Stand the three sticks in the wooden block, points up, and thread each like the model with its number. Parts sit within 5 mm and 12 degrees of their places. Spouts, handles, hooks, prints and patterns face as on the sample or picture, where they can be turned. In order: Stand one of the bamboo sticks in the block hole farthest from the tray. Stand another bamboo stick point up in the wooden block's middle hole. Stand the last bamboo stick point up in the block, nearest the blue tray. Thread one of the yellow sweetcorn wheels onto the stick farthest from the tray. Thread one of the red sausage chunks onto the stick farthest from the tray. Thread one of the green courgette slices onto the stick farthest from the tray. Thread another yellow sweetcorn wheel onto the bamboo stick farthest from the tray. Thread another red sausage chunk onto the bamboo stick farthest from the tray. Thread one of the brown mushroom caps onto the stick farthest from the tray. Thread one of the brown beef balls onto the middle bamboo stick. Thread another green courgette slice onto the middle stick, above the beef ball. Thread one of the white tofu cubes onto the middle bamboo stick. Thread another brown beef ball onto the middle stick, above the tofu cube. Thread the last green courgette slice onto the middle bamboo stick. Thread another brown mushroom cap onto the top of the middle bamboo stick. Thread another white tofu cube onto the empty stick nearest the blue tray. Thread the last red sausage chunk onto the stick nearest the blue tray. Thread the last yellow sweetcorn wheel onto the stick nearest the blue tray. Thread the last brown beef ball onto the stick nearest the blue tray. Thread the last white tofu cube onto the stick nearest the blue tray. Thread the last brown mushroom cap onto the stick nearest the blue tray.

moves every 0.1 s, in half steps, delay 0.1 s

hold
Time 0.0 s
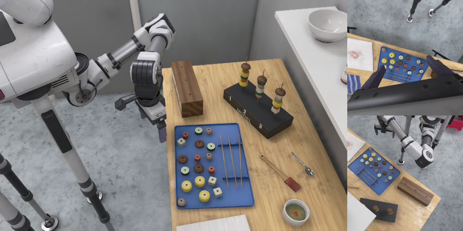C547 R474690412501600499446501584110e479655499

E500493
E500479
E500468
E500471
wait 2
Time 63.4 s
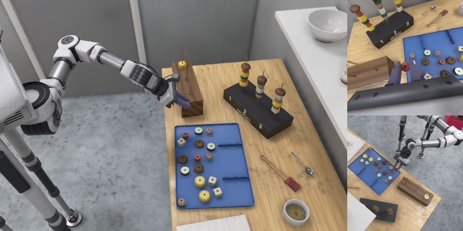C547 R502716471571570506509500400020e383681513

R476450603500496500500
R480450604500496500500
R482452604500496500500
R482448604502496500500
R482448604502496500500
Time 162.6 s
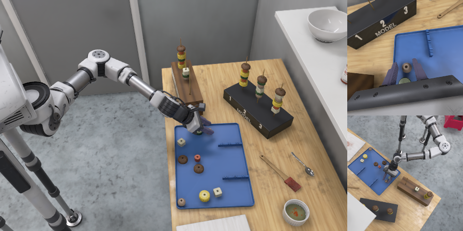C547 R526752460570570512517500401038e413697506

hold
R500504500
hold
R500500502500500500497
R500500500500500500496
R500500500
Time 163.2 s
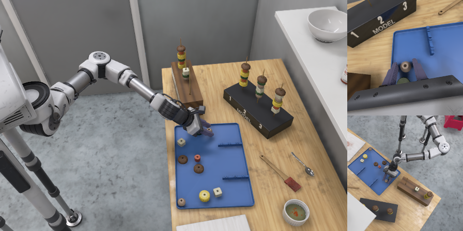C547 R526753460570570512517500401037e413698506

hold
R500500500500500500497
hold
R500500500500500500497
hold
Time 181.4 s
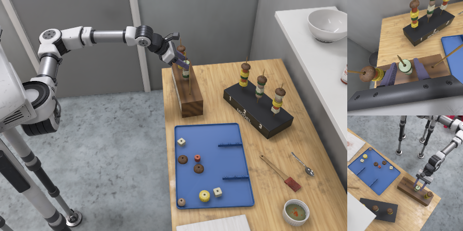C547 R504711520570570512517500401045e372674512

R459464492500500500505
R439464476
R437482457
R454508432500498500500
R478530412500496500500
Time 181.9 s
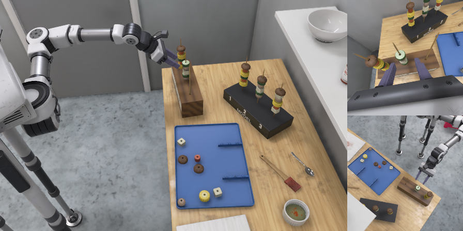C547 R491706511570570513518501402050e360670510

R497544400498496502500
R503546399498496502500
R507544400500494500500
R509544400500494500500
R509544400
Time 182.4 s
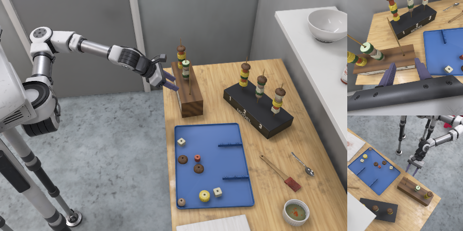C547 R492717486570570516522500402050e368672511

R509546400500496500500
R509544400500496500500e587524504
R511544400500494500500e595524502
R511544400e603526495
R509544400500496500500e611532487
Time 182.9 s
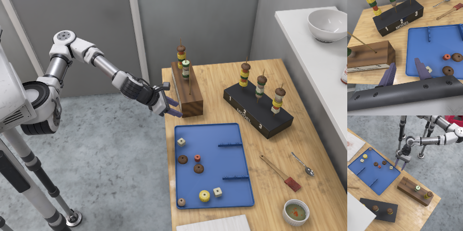C547 R495728460569570519526500403050e390678512

R509544400500496502500e614536481
R509544400500494502500
R511544402
R510542406500496500500e611536454
R507536422500496500500e593530453
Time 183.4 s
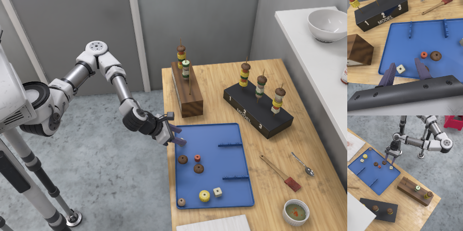C547 R497739435568570521530500405050e419688504

R506526438e568524462
R504514466e537514477
R500506488e511504494
hold
hold
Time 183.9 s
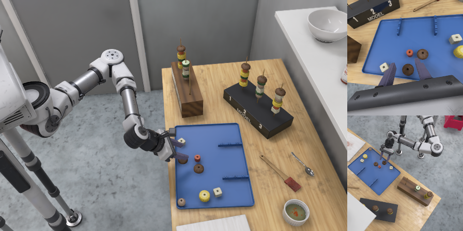C547 R498743427568570522531500405050e429691498

R500518500
R502536500
R502544500
R500542500
R498534500
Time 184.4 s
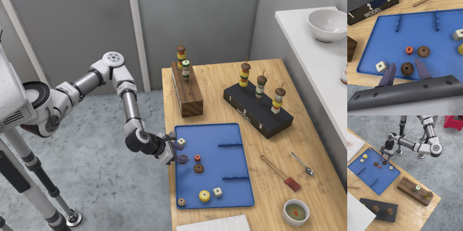C547 R498751427568570522531500405050e429695498

R500526500
R500514500
hold
hold
R500500500500500500497
R500500500500500500496
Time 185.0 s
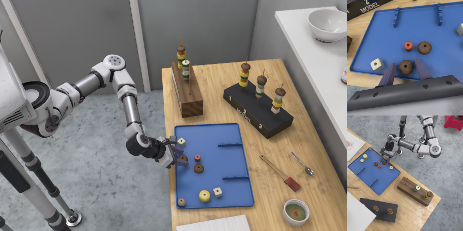C547 R498754427568570522531500405050e429697498

hold
R500500500500500500497
hold
R500500500500500500497
hold
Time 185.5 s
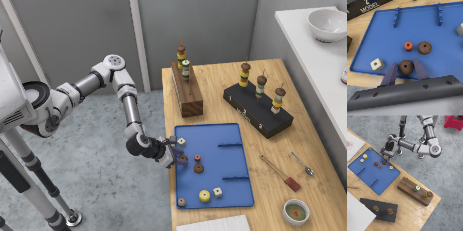C547 R498754427568570522531500405040e429697498

R500500500500500500497
hold
hold
hold
R500500500500500500497
R500500500500500500509
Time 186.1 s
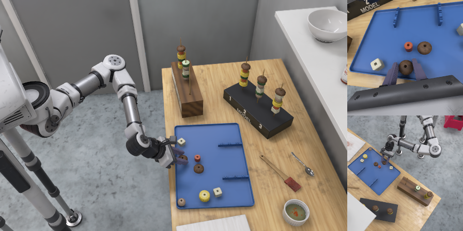C547 R498754427568570522531500405036e429697498

R500500500500500500497
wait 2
R500500500500500500496
R500500500500500500509
hold
R500500500500500500497
R500500500500500500509
R500500500500500500509
R500484502500500500509
R499456506500500500509e495472507
R499434524500500500509e475454522
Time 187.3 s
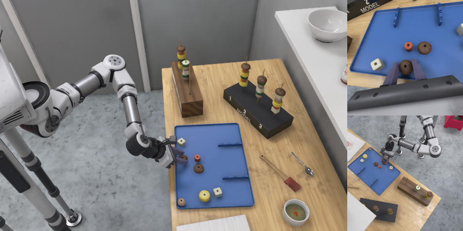C547 R498752427568570522531500405035e428695498

R498424553500502500509e444444536
R498426575500504500509
R495428589500504500509
R496432593500504500509
R496432595500504500509e385448535
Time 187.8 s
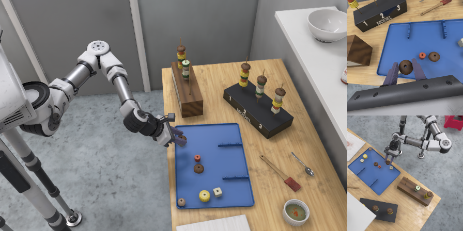C547 R497734443568570520529500404035e407682509

R496432595500506500509
R496430595500506500509
R498432595500504498509
R498432595500504498509
R496432595500504500509
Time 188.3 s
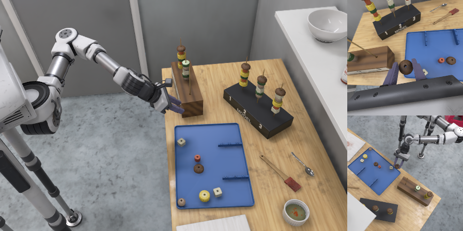C547 R496716468569570517524500403035e382672512

R496432595500506500509
R496432595500506500509
R496432595500504500509
R496432595500504500509
R496434593500504500509
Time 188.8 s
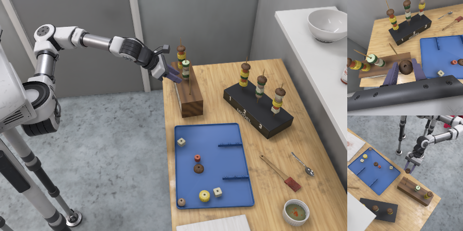C547 R495698492570570514520500402035e368667510

R496440585500504500509
R497450571502504500509
R499466547502502498509
R500484522500502498509
R501496506500500500509
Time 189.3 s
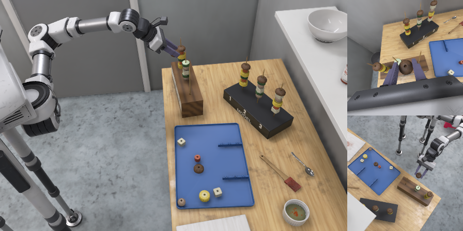C547 R494686509570570512517500401035e365667510

R500500500500500500509
R500502498500500500509
R510502510500500500509
R527502528500500500509
R543504543500500500509
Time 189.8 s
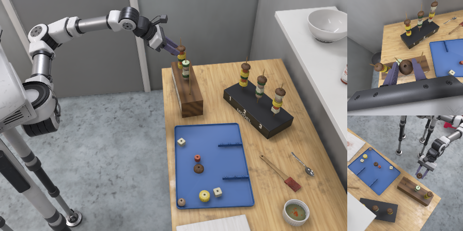C547 R495686511570570512516500401035e368667510

R549508550500500500509
R541516542500500500509
R524526525500498500509
R508534510502498500509
R500536502502500500509
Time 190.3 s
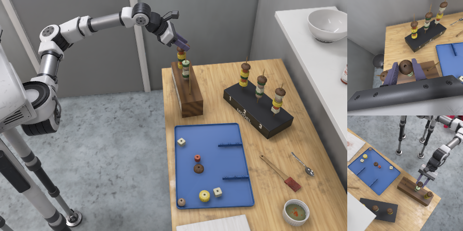C547 R504690520570570512517500401035e375670512

R498528500500500500513
hold
R500510502
hold
hold
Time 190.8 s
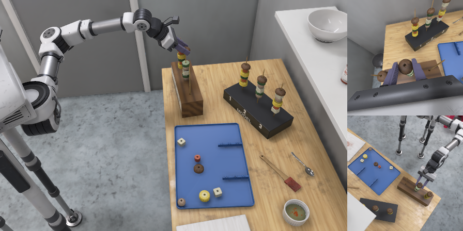C547 R504694520570570512517500401041e375672512

hold
R500498500
hold
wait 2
R498492500498500510500
R498484500498500522500
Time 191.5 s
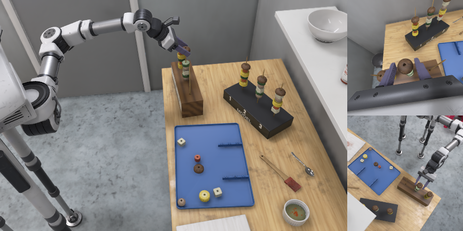C547 R504694521568572512517500401048e376671512

R496474499496500532500
R496472499493500537461
R496474499492500539500
R498482500494500542500
R498494500494500542500
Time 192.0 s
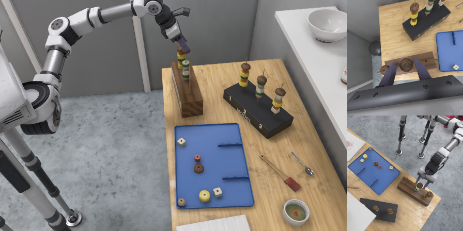C547 R503688520542590507517500401044e391658508

R500502500494500542500
R500504500494500540500
R502504500494500540500
R500504500495500536500
R500508500496500530500
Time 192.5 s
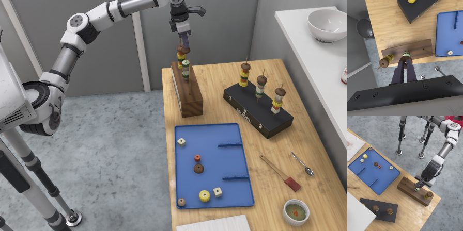C547 R503689520509600501517500401009e413653501

R498520500499500518500
R500534500498500508500
R498544500
R500552500
R498558500
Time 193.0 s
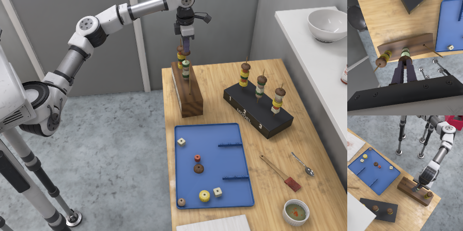C547 R503696520501600500517500401009e417656500

R496560497
R496552497
R498540498
hold
R500512500
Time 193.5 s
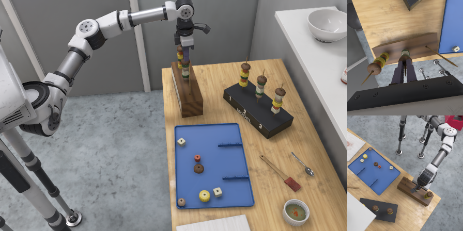C547 R502705519501600500517500401009e414660502

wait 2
R500500500
R496492499
R474486495
R452482483500500498527
R454492452502498492500
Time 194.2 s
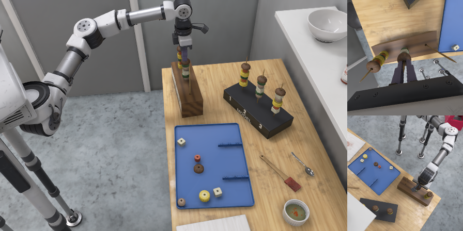C547 R497703518501600500517500401009e409658504

R473504419503498486500
R495514399503498484500
R506516393503498482500
R515518391503498482500
R517520391503496482500
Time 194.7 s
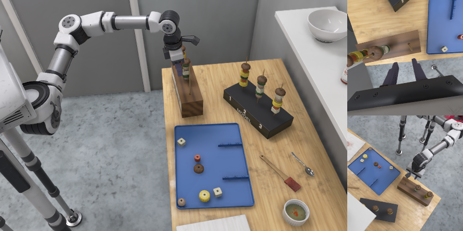C547 R496706494515599504519501402036e398656506

R519522392503496482500
R518524394503498482500
R520526396503498482500
R524528397501498482500
R526530397501498482500
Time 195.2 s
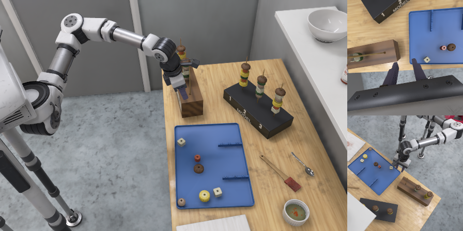C547 R501712467530595508522501402036e404655504

R528532397503498482500e558518487
R530532398503498482500e570538487
R531536400503498482500e575536480
R533538402503498482500e577518468
R535538403503498482500
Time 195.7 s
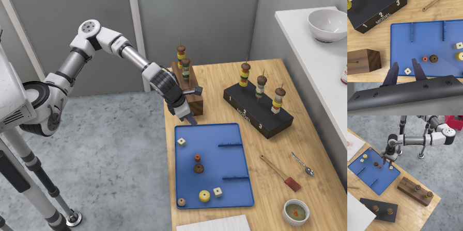C547 R509721441544589512524501403036e421660499

R537538405503496484500
R535540405503498484500
R535540405503498482500
R537538405503498482500
R537538403503498482500
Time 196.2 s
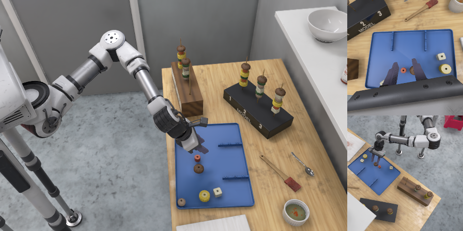C547 R518731416556581515526500403036e443665485

R535538403503498482500
R535538405503498482500e570526412
R533538411503498484500e563516406
R529530424503498486500e548514422
R522522441502498490500e534516439
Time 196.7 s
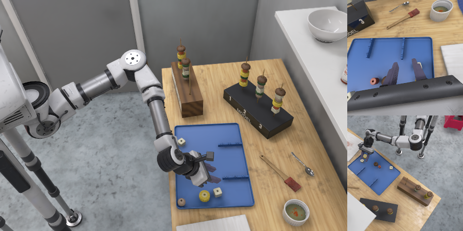C547 R527740393567572519528499404036e459671463

R510514467501500494500
hold
R500500500
R500498500500500500500
R500502500
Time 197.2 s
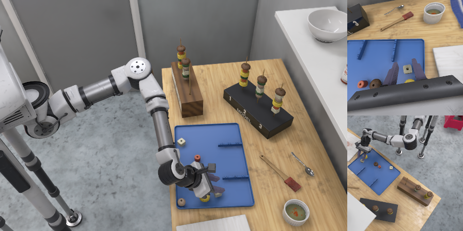C547 R529742389568570520528499404036e462673459

R500518500500498500500
R500534502500496500500
R500544502
R500542502
R500536500
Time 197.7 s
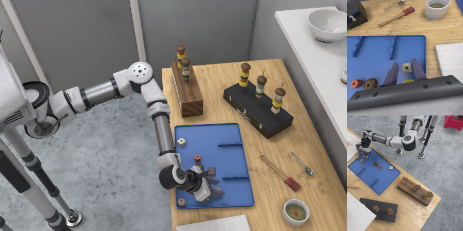C547 R529750389568570521530499405036e463678458

R500526500
R500514500
hold
hold
R500500500500500500497
R500500500500500500496
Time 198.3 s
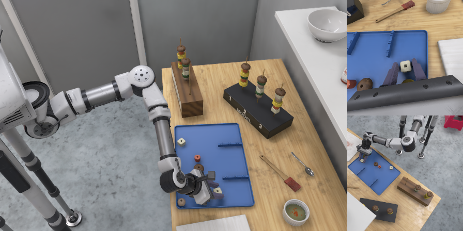C547 R529753389568570521530499405036e463680457

hold
R500500500500500500497
hold
R500500500500500500497
hold
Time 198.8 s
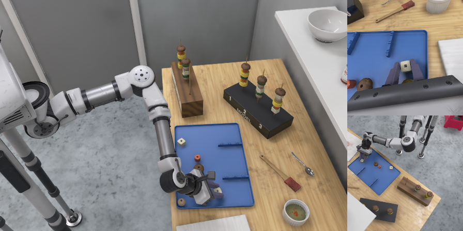C547 R529753389568570521530499405026e463680457

R500500500500500500497
hold
hold
hold
hold
R499472504
